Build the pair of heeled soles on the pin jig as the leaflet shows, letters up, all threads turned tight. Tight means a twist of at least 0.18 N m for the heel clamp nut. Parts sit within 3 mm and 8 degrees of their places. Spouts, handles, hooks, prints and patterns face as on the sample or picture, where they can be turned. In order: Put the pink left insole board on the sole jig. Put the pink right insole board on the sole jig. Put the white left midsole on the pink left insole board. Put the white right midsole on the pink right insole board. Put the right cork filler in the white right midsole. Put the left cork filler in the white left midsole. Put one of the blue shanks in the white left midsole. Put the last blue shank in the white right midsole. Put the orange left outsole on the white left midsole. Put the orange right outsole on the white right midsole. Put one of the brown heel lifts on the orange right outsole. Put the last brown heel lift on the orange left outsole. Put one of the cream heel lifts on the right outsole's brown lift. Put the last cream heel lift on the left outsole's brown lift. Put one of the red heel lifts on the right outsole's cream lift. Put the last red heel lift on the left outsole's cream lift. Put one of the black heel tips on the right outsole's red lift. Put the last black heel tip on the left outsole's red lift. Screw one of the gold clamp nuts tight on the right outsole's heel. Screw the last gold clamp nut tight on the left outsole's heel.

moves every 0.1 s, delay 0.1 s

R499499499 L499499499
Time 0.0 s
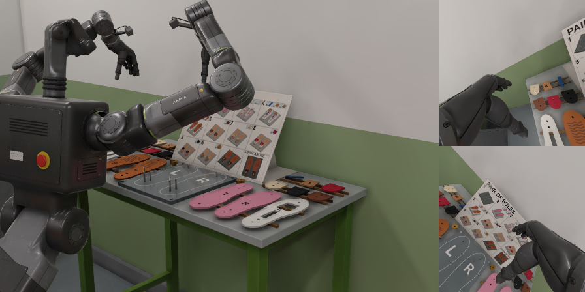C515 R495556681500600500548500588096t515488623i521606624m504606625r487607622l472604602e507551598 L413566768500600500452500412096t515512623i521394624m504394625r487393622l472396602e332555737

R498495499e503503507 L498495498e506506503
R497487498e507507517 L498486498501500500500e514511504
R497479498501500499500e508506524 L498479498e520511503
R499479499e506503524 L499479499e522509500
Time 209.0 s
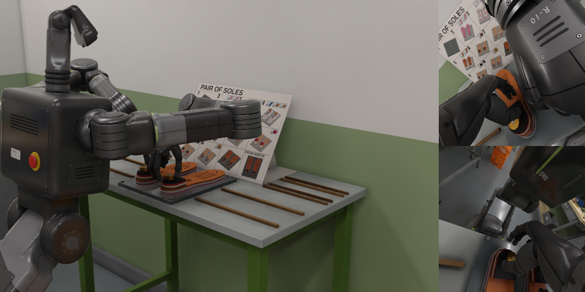C515 R460625643500600500415500448039t518516625i524571625m506570625r490541562l479540556e514571592 L448626672500600500425500434030t517474624i524429625m506429625r490460563l479460556e384558718

Rt497505499r500500502l500500501 Lt499505500
Rt493502499m500501500l500500502 Lt498504500
R500499501r500500502l500499502 L499500501
Rt497500500r500500502l500500502 Lt497502500
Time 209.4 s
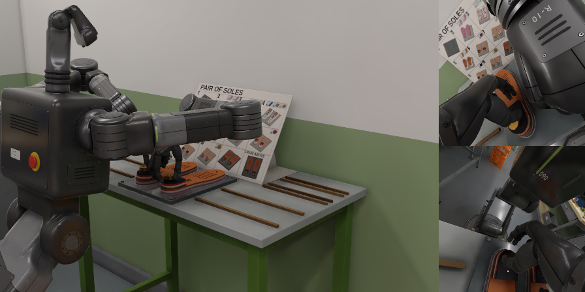C515 R460626642500600500415500448032t517523624i524571625m506571625r490541564l478540558e514571591 L448626672500600500425500434034t518478624i524429625m506429625r490460563l479460556e384558717

Rt497500500 Lt496502500
Rr500499501l501500501
Rt497499500r500499501 Lt495501500
hold
R496499498t496499500 L495500498t494501500
R490499493 L490500493e502495498
R485499491t496499500 L484500492500500500500t494502500e500495498
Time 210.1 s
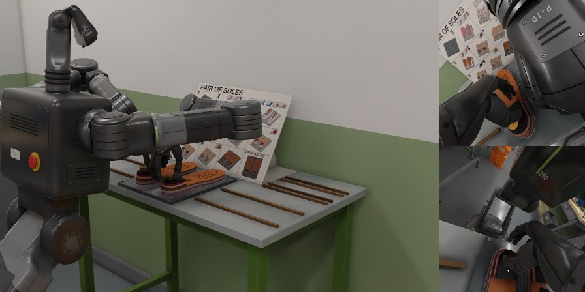C515 R460626642500600500414500448033t516523624i524571625m506571625r490540566l479539559e514571591 L448626672500600500425500434033t517477624i524429625m506429625r490460563l479460556e384558717

R480499494t496502500 L479499495t493505501e493498502
R479499502t497507500 L478499503t493506501
R480499510t496513499 L480499512t491507501
R485499516t493520499 L487499519t488505500
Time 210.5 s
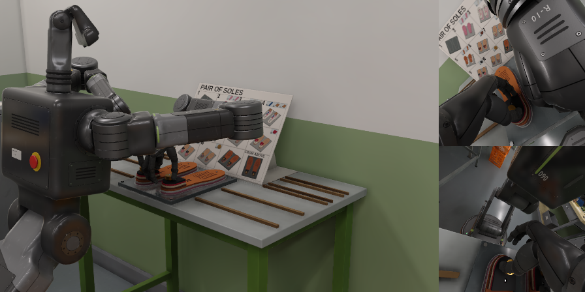C515 R455625641501600501414501449049t521507625i524571625m506571625r490540566l479539559e513571594 L442626669500600500425500434033t521477625i524429625m506429625r490460563l479460556e380558719

R491500520t489524498 L495500522t485502499
R499500520t483526497 L504500521t485497498
R505500517t476526497 L511500518t485491498
R509500511t472523496e500500500 L515500511t485485498
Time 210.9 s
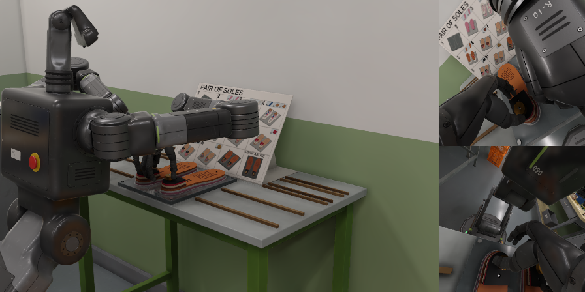C515 R455625645502600500413501450040t536515624i524571625m506571625r490540566l479539559e512571597 L441626674499600500425499434047t519491625i524429625m506429625r490460563l479460556e375558720

R511500504t470518496e502499495 L517499504t487477497
R509500497t469513496e504499490 L516499498t490469497
R505500491t471508496 L512498492t495463497
R498499489t475505496 L506498490t501459496e518496493
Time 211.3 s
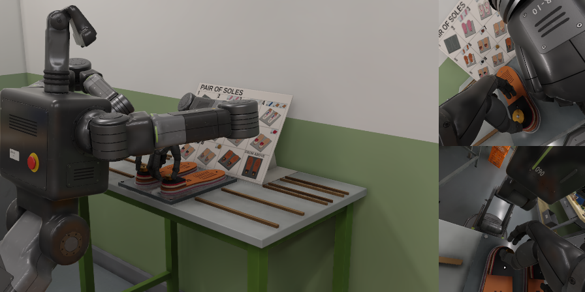C515 R460625645501600500414501449024t526531623i524571625m506571625r490540566l479539559e513571594 L445626674498600500425498434057t506501623i524429625m506429625r490460563l479460556e379559719

R490499489t478504496 L499498490t508456495e512494494
R483499492t482505496 L493497493t513458495e504495497
R478498497t484507496 L488496498t516461494e495499501
R476499504 L488497505t517465494e487501505
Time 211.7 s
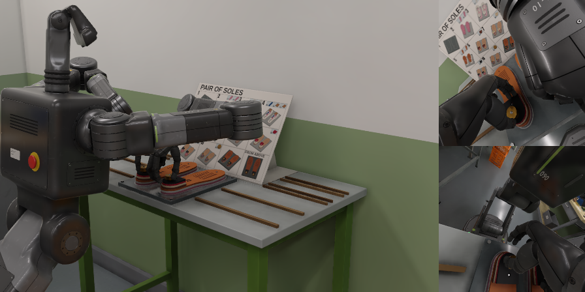C515 R459626640501600500414501449035t513521624i524571625m506571625r490540566l479539559e514571590 L444626669498600500425499434041t498485623i524429625m506429625r490460563l479460556e384557717

R477499512t485517495 L490497513t517470494e481501506
R482499518t483522494 L495497519t516474494e479500506
R489499523t479525494 L501497523t513476493
R497499523t474527493 L509497522
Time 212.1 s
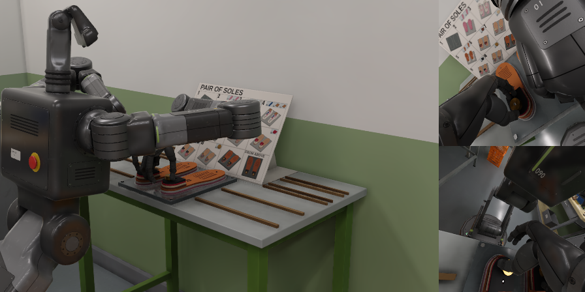C515 R455626641502600500413501451044t525512625i524571625m506571625r490540566l479539559e513571594 L439626671498600500424499434031t514476625i524429625m506429625r490460563l479460556e378558720

R504500521t472526494 L518498520t504474492
R508500515t471522494 L523499515t501470492
R510500509t468518494 L525499508t501464491
R508499505t471511495 L522498501t502458491
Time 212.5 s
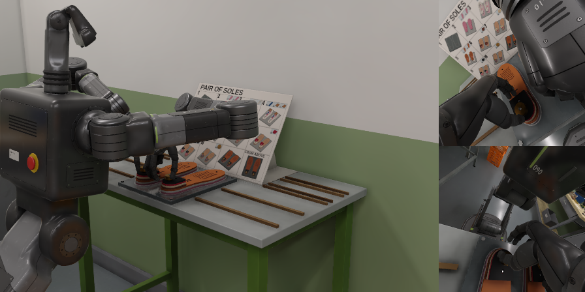C515 R458625645502600499413501450027t530529623i524571625m506571625r490540566l479539559e512572596 L442626675498600499424498435048t517492625i524429625m506429625r490460563l479460556e375558720

Rt471506496 L518498494t505454490
R499499507t471501496 L512498491t509452490e522495491
Rt473497498 L505498490t514453491
Rt472494498 L497497493t519456491
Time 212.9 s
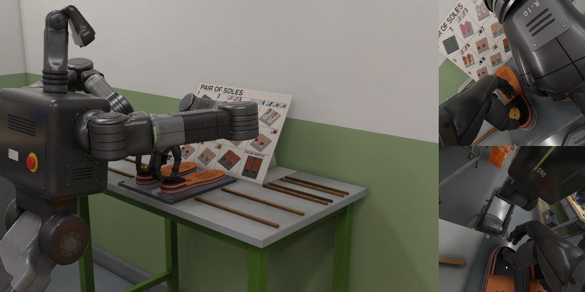C515 R460626644501600499414501449019t524537621i524571625m506571625r490540566l479539559e513572594 L445626671497600500424498435048t502492623i524429625m506429625r490460563l479460556e382558718

Rt471490499 L492497498t522460491
Rt471488499 L492497503t523466491
Rt470485499 L496497506t520471490
R499499510t470483499 L499497505t518475491
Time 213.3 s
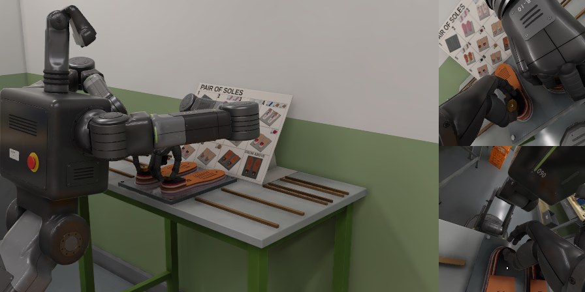C515 R460626644501600499414500449020t522536622i524571625m506571625r490540566l479539559e513572594 L440626669498600500424499434029t510474623i524429625m506429625r490460563l479460556e382558718

R503500513t470481498e497497507 L500498501
R504500514t469480498 L501498499t513479492
R501501510t473486496 Lt511482493
Rt508500502 L504497500t510485494
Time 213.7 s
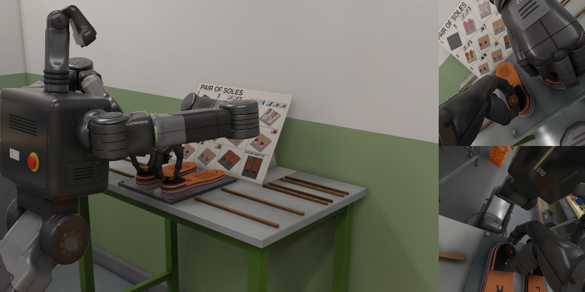C515 R461626647500600501414501449037t498518622i524571625m506571625r490540566l479539559e513571595 L438627669499600500425499434023t518467622i524429625m506429625r490460563l479460556e381558719

Rt519507503 Lt507487495
Rt520509503 Lt506489496
Rt512506501 Lt505491497
R501499499 Lt505492498
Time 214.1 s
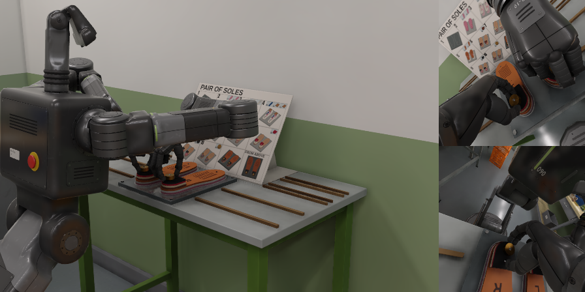C515 R461626648500600500415500448035t509520624i524571625m506571625r490540566l479539559e513572595 L437627670499600500425499434024t520468622i524429625m506429625r490460563l479460556e381558719

R501499498 Lt504494499
R502499497t501500500 Lt504495499
Lt503496499
Lt503497499
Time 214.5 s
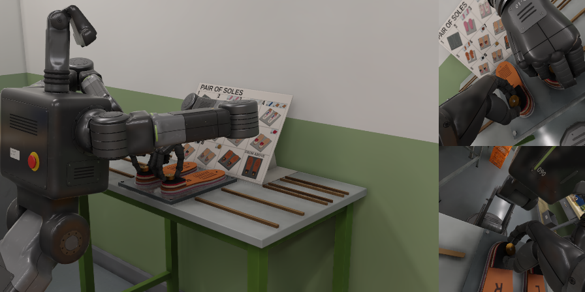C515 R462626647500600500415500448033t514523624i524571625m506571625r490540566l479539559e513571595 L438626670499600500425499434026t519470623i524429625m506429625r490460563l479460556e381558719

Lt503498499
Lt502499500
Rt500501500m500499500 Lt501499500i500502500m500502500r500500503l500501503
Rt500504500i500496500m500496500 Lt498502501i500505500m500505500
R500499499500501500500 L501498498500501499500t498503501i500505500m500505500l500500503
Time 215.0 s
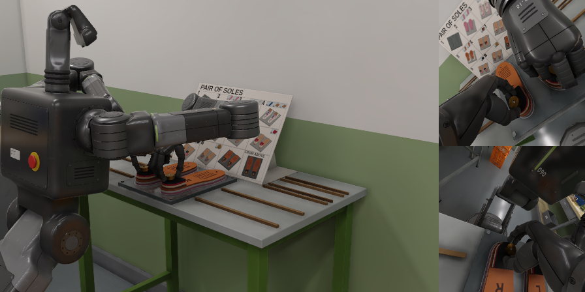C515 R462626647500600500415500448031t515523624i524570625m506570625r490540566l479539559e513571594 L439626669499600500425500434027t517473624i524431625m506431625r490460565l478461558e381558719

Rt500504500i500496500m500496500 Li500505500m500505500
R499499499500502500500t500503500i500496500m500496500 L500499499500501500500i500506500m500505500
Rt500503500i500496500m500501500 L499499500500501500500i500501500m500505500
R499499499500502500500t500499500i500496500m500501500 L499499499500502500500t500490498i499505498m500505498l501500499
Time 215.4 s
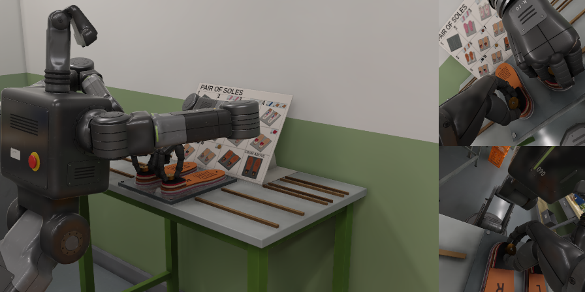C515 R462626647500600500413500450024t515527624i524564625m506567625r490540566l479539559e513572594 L439626669500600500424500435024t516475625i524435626m506436626r490460566l478461560e381558719

Ri500496500 Lt502476493i498511496m499510495r500500497l501500497
R499499499500502500500t501503500i500499500m500498500 L499499499500503500500t503465486i497518494m499515492
R500499500500512500500t502516496i499494498m500492498r500500498l500500498 L499499499500512500500t503471489i498516495m499514494r500500497
R500499500500524500500t502520495i499492497m500491497r500500497 L499499500500523500500t503471488i498517494m500515493r500500497l501500497
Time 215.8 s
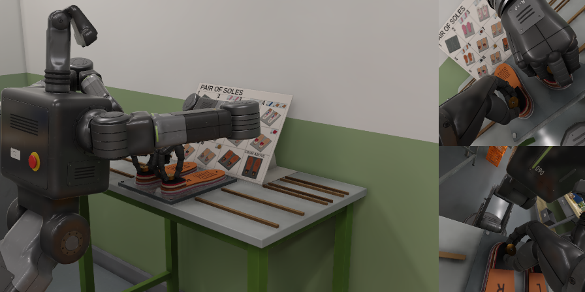C515 R462626647500600500410500456022t515528624i524563625m506567625r490540565l479539559e514572592 L439626669500600500419500441019t516471624i524436625m505437625r490460563l479461557e378558719

R499499500500532500500t502517495l501500497e508497473 L500498500500531500500t502470488i498518494e463500509
R499499499500534500500t502520494i498490497m500490496r500500497 L500498499500534500500t500467486i497519493m500515493r500500497
R500499499501534500500t503523492i498489496m499488495r500500497l501501498 L500499498500535500500r500500497l500500498
R500499499501534500500l500500498 L499499498500535500500l500500498e469498502
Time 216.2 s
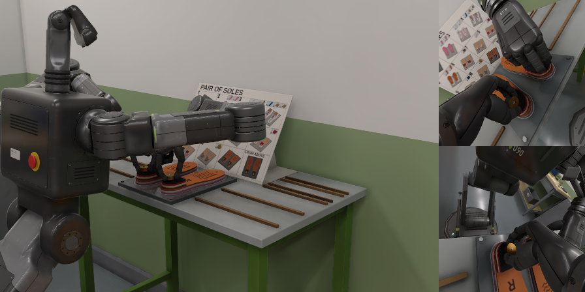C515 R462626647500600500400500499020t515530624i524562625m506567625r490540562l479540556e517571581 L439626670499600501402499481018t519471624i524436625m505439624r490460560l479461554e364559722

R500498500501534500500t503524491i497488496m499487495r500500497l500500498 L499499498500535500500r500499497
R500498500500534500500t504527489i497486495m500486494l500500498e503490473 L499499498499534500500t498467485l500499498
R500498500500524500500t504530487i497484494m500484493r500501497l500501498 L499499498499524500500
Rt504531486i497483493m500483492l500501498 L499498498499512500500
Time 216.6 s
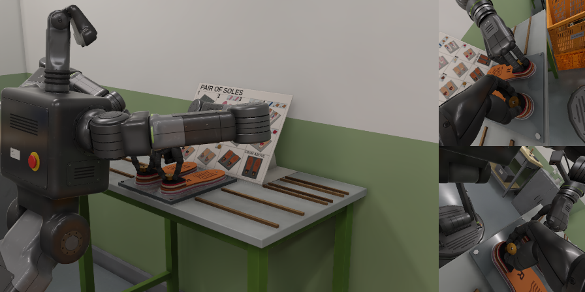C515 R462626647500600500408500538019t515530624i524562625m506567625r490540559l479540554e518569573 L439626670499600501402499520018t520470624i524436625m505439624r490459557l479460552e357557722

Rl500501498 L499499498500504500500t496468485i497520492r499499499l500499499
Rt504531486r499501499
Lt494467485r499498499
R501498501501504500500
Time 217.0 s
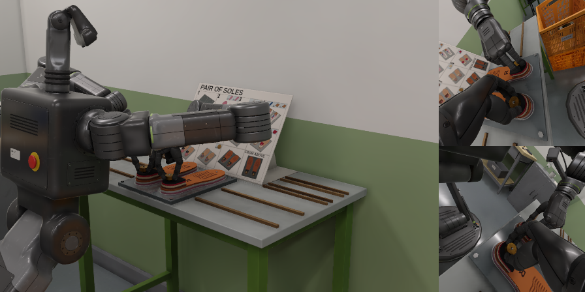C515 R462626647500600500409500542018t515531624i524562625m506567625r490541557l478541552e518568571 L439626670500600501403500526018t520470624i524436625m505439624r490458556l478459551e356557722

R501498501501513500500r500501499l500501499
R501498501501522499500
R501498501500525499500e499486488 Lt493467486l500499500
R501498501500526499500
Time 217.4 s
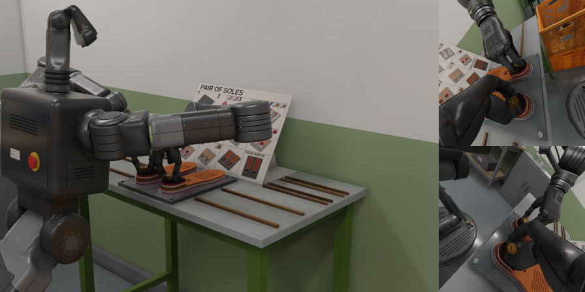C515 R461626647500600500422500563018t514531623i524561625m506567625r490542556l478542551e518565566 L439626670500600501403500526018t519470624i524436625m505439624r490457556l478459551e356557722

R502498501500527499500t505533486i496482493m499480492r500501500
R502498501501523500500
R503498502501514500500
Lt493467485
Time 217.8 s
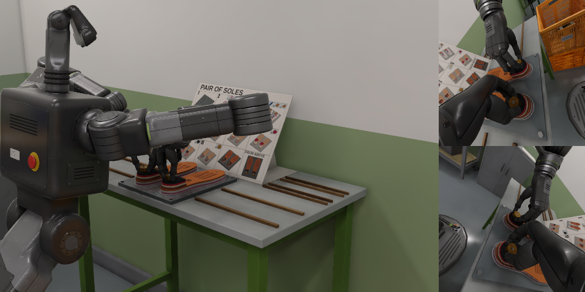C515 R461626647499600500444499583018t514531624i523561625m505567625r490543556l478542551e518562563 L439626670500600500403500526018t518470624i524436625m505439625r490457556l478458551e356557722

hold
hold
R504498501500510498500
R504498501500519498500
